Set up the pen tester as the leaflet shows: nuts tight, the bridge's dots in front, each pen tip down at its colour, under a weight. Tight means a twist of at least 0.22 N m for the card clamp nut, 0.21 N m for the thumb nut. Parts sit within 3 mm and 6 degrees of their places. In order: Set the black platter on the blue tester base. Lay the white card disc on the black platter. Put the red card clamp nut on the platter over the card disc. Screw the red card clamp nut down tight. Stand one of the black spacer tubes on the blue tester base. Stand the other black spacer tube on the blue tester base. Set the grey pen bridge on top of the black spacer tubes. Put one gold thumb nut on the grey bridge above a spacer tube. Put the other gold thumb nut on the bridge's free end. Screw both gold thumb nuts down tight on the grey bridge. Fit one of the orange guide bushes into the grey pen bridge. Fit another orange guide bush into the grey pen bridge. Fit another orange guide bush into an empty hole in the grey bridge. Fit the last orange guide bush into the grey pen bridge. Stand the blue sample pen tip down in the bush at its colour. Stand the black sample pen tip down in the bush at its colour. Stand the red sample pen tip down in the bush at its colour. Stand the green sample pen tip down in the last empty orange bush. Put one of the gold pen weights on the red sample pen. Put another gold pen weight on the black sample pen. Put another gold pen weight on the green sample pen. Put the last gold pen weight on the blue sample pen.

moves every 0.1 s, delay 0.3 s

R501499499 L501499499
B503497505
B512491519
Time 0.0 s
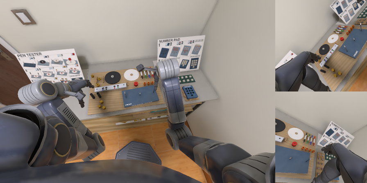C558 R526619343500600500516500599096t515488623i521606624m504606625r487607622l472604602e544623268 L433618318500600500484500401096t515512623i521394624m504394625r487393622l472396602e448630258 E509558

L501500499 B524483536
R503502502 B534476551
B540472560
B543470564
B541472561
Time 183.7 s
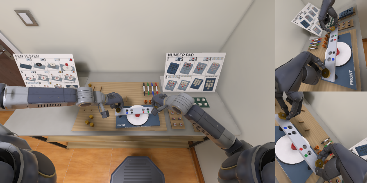C552 R527638327500600500460500592022t515528624i524565625m506565625r490541565l479539558e598613260 L470638326501600501423501436000t507450618i524440627m501445625r490457556l478458551e385547284 E500552

R498499499500514499500t505529489i498486495m499484493r500500497l500500498
R498500499501514500500t507530489l500500498
R498500499501513500500i498487496r500501497l500501498
R498499499500513500500t509530488l500501498
R499499499500514500500
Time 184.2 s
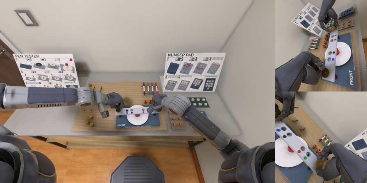C552 R527638327500600500476500597022t511528624i524563625m507565626r490540560l479540555e594616261 L470638326501600501423501436000t507450618i524440627m501445625r490457556l478458551e385547284 E500552

R499499499500514500500i498490497m499483493r500501498l500501499e489503509
R499499499500513499500
R499499499500513499500
R498499499500513500500
R498499499500510500500
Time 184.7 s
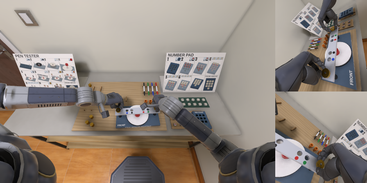C552 R526638327499600500500500600020t512528624i524561625m506566626r490542557l478541552e588619263 L470638326501600501423501437000t507450618i524440627m501445625r490457556l478458551e385547284 E500552

Rt511530489m500482492r499501499l500500499
hold
Rt513530489
hold
hold
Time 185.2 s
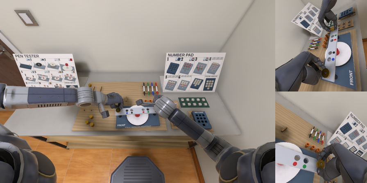C552 R526638327500600500518500598020t510528623i524560625m506566626r490542556l478542551e583621266 L470638326501600501423501436000t507450618i524440627m501445625r490457556l478458551e385547284 E500552

Rt514530488i497491496 L499500498500500500500
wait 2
R499499498t503526489m499481491 Lt510485493i497519492
R500499496t492516494i499490497m499482493 L497500496
Rt492508497
Ri499490497 Lt503493497m502504498
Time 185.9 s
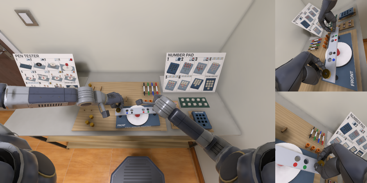C552 R526638327500600500518500598005t527542620i522558623m507565625r489543555l478542550e583621266 L470637326501600501423502437000t508450618i523443626m501445625r490457556l478458551e386548284 E500552

Rt495508497m499483493 Li495517493
Rt494499500i500497498m499489495r500499502l501499501 Lt501504502i497510496m501495503r500501502l500501501
Rt492483505i501509501m500501498r500499504l501499503 Lt498523507i499495500m501483505r500502506l500501503
Rt490473506i501515502m500509500r501498508l501498507 Lt498531507i501485500m501471506l501503506
Rt490471506i501516502m500510500r500499505l500499505 Lt497535507i500486500r500501507l501502507
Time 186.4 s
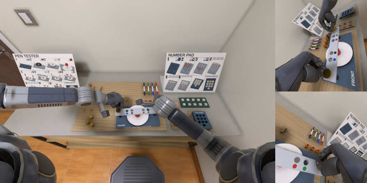C552 R526638327500600501519499598000t527549618i522556624m507563625r489543555l478542550e583621266 L470637326501600501423502436000t517442616i525443626m505457619r490457556l478458551e386547284 E500552

Rt488471505i500509501m500509500 Lt497536506i499489500m500484502
Rt493486502m500505500r500500502l500500502 Lt499531504i498496499r500500502
Rt498498501m500501500 Lt500528503m500498500r500500501
Rt501504500m500499500r500500502 Lt500526503
Rm500498500r500500502l501500501 Lt500526502
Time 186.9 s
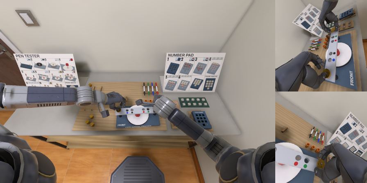C552 R526638327500600500518500598033t518524623i524572626m506572625r490541563l478539557e583621267 L470636326501600502423502437019t516463621i526429626m506430625r490460564l479461558e386547285 E500552

Rl501500501 Lt499524502
R499498499 L498503496t499504501
R500495500 L498498495499500500500t500487500
R502488502500498500500 L497490496499499501500t500485500
R505481506500496500500 L492481499500496501500t500490499e494487488
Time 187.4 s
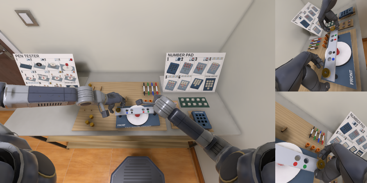C552 R526638327500600500518500598039t515520624i523574626m506574625r490541565l479539559e583621267 L470637326500600501423500437050t515492624i524427625m506427625r490460566l479461559e386547285 E500552

R512480519500491500500 L480477503500491500500t500495500e486493475
R517486530500485500500 L467477505500486500500e480499464
R519504533500479501500 L459478506500481500500
R518523532500477501500 L457478506500478500500e484498460
R516533526501479500500 L459479506500480500500e487501462
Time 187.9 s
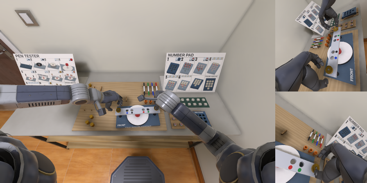C552 R527632330500600500514500599039t515520624i523574626m506573625r490541566l479539559e585618271 L466632325500600500426500433040t515481624i524426625m506427625r490460566l479461559e383543279 E500552

R513535520501482500500 L463482505500483500500
R510532515501487501500 L469485505500488500500
R508526511501492501500 L475487504500493500500e497496481
R505520507501496500500 L481491503500497501500e497505487
R502514503 L488494501e497508491
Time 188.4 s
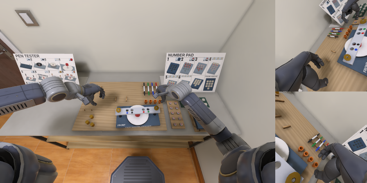C552 R537642348501600499473501596038t515520624i523574626m506573625r490541566l479539559e594614267 L443620330501600500456500410038t515480625i524426625m506427625r490460566l479461559e375541258 E500552

R501507501500500500500 L494496500500500500500
hold
hold
L501500499
hold
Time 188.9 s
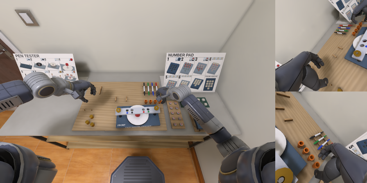C552 R539652351500600500466500594038t515520624i523574626m506573625r490541566l479539559e594615265 L434615331500600500462500407038t515480625i524426625m506427625r490460566l479461559e373542250 E500552

hold
R501500499
R502500499 L502500499
hold
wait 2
R500505499t500502500i500498500m500499500
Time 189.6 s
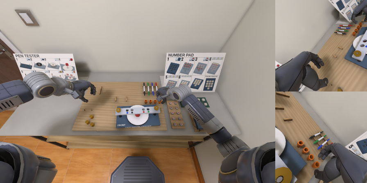C552 R540652352500600500466500594038t515520624i523574626m506573625r490541566l479539559e594615265 L434615331500600500462500407038t515480625i524426625m506427625r490460566l479461559e373542250 E500552

R500511499t501509499i500494499m500496499r500500499l500500499
R501513498t500502500i500497500m500499500r500499500l500499500
R501510498t500509499i500495499m500495499r500500498l500500499
R500505499t499497501i500502500m500500501r500500501l500500501
Rr500500501
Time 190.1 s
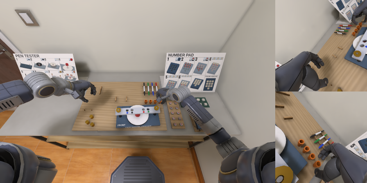C552 R540654352500600500466500594034t515523624i523571625m506572625r490541566l479539559e593616264 L434615331500600500462500407038t515480625i524426625m506427625r490460566l479461559e373542251 E500552

hold
Rm500501500
Rt500505500i500497500m500495500
Rt500506500i500496500
Rt500506500i500496500m500494500
Rt500505500i500496500m500494500
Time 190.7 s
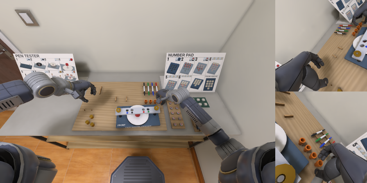C552 R540657352500600500466500594033t515523625i523571625m506571626r490540566l479539560e593617263 L434615331500600500462500407038t515480625i524426625m506427625r490460566l479461559e373542251 E500552

Rt500505500i500496500m500494500
R501500499t500504500i500496500m500494500
Rt500500499i500496500m500500499
Rt500500499i500496500m500500499
Ri500495500
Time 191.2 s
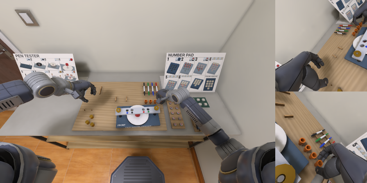C552 R539657352500600500466500594018t515530625i523565625m506562626r490540566l479539560e593617263 L434615331500600500462500407038t515480625i524426625m506427625r490460566l479461559e373542251 E500552

Rt501508498i500499499m500495498r500500499l500500499
Rt501513497i499497498m499492497r500500497l501500497
Rm499493498
R500499499t501512497i499495499r500500497l501501497
R500497499t500511497m500493498r500500497l501500497e503496503
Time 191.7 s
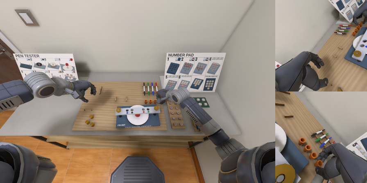C552 R540657352500600500466500594016t515530624i524561626m507562625r490540566l479539560e593617263 L434615331500600500462500407038t515480625i524426625m506427625r490460566l479461559e373542250 E500552

R500494499t500511497i499494498m500493497r500500497l500500498
R501490499r500500497l500500498
R500486499t500512496i499494498r500500497l500500498
R496480497t500513496m500493497l500501498
R490476494r500501498l500501498
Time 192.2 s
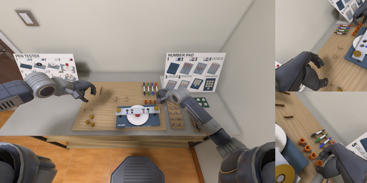C552 R540656352500600500466500594013t516533624i523562625m506561626r490540561l479539555e594616264 L434616331500600500462500407038t515480625i524426625m506427625r490460566l479461559e373542251 E500552

R478474488500499500500
R467475483t499514496i499494498l500501499
R460476480500498500500m500492497r499501499e491497520
R457476478t499516495i499493498l500501499e489495524
R457477478500498500500r500501499e485494527
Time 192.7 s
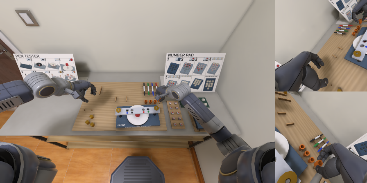C552 R534646349500600500465500594013t516533624i523561625m506561625r490541557l479540552e594614267 L434616331500600500462500407038t515480625i524426625m506427625r490460566l479461559e373542251 E500552

R457478478t500516495m500491496r500502499e481494529
R456481477500498500500e476494530
R456485477500498500500e472494528
R457492478e471495524
R460497479500499501500
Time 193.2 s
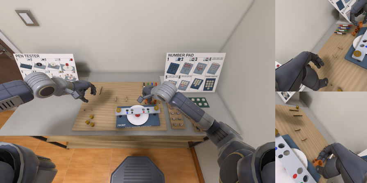C552 R511633338500600500463500593013t515533624i524561625m506561626r490542556l478542551e586612280 L434616331500600500462500407038t515480625i524426625m506427625r490460566l479461559e373542251 E500552

R467501482
R474503486
R483505490
R490506493500499500500
R497504497
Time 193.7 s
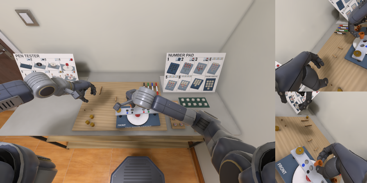C552 R489629327500600500460500592013t515533624i524561625m507561626r490543556l478542551e571610292 L434616331500600500462500407038t515480625i524426625m506427625r490460566l479461559e374542251 E500552

R500501499
R501500499
hold
hold
R500501499500500499500
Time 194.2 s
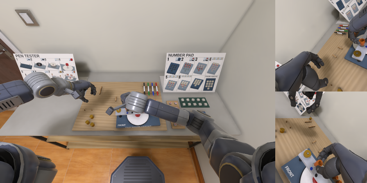C552 R484632324500600500460500592013t515533624i524561625m507561626r490543556l478542551e567611293 L434616331500600500462500407038t515480625i524426625m506427625r490460566l479461559e374542251 E500552

R500503498500500498500
R500504498
R500504499
R501504500
R502505500
R501505499
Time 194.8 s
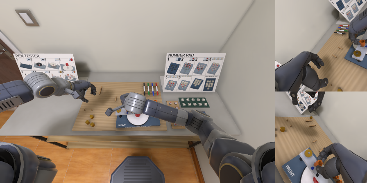C552 R483633324502600500460501592013t515533624i524561625m507561626r490543556l478542551e566611293 L434616331500600500462500407038t515480625i524426625m506427625r490460566l479461559e374542251 E500552

R501505498e501499501
R501505498e501499501
R501505499
R501505499
R501504498 L501499498
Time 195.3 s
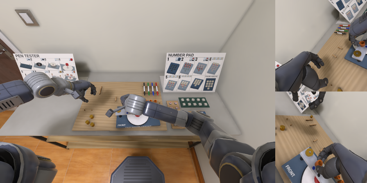C552 R483636324502600500460501592013t515533624i524561625m507561626r490543556l478542551e567611292 L434615331500600500462500407038t515480625i524426625m506427625r490460566l479461559e374542250 E500552

R501502498
hold
hold
Rt501515495i499492497
Rt501511496i499494498m499493497
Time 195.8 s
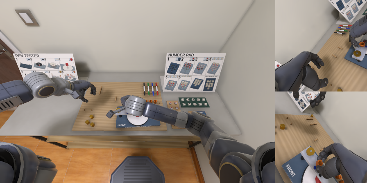C552 R483638324502600500460501592013t515533624i524561625m507561626r490543556l478542551e567612291 L434615331500600500462500407038t515480625i524426625m506427625r490460566l479461559e374542250 E500552

Rt500504499i499498499m500497499
Rt500499500i500501500m500501500
Rt500498500i500502500m500502500
R501500499t500497500i500503500m500503500
Rt500496500i500504500m500504500
Rt500492500i500508500m500509499r500498504l500498504
